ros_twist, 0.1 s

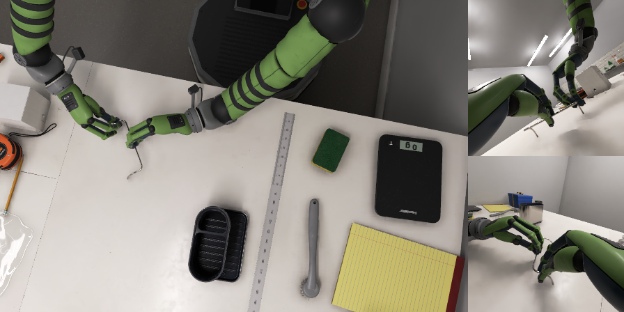R 666 -297 40, -3 47 -88, 89 41 19, 0, tips 15 34 146, 23 48 143, 7 50 144. L 708 -231 40, 47 -70 -54, -31 44 -84, 0, tips 15 -34 146, 23 -49 143, 6 -50 144. Camera 883 56 1029, -19 -3 -98, -20 98 1

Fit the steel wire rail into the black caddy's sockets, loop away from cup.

right_twist: {linear: {x: 0.000, y: 0.000, z: 0.000}, angular: {x: 0.00, y: 0.00, z: 0.00}}
right_gripper: {position: 0.000}
right_thumb: {thumb_x: -0.005, thumb_y: -0.055, thumb_z: 0.005}
right_index: {index_x: 0.006, index_y: 0.031, index_z: 0.011}
right_middle: {middle_x: 0.004, middle_y: 0.030, middle_z: 0.010}
left_twist: {linear: {x: 0.000, y: 0.000, z: 0.000}, angular: {x: 0.00, y: 0.00, z: 0.00}}
left_gripper: {position: 0.000}
left_thumb: {thumb_x: 0.000, thumb_y: 0.000, thumb_z: 0.000}
left_index: {index_x: 0.000, index_y: 0.000, index_z: 0.000}
left_middle: {middle_x: 0.000, middle_y: 0.000, middle_z: 0.000}
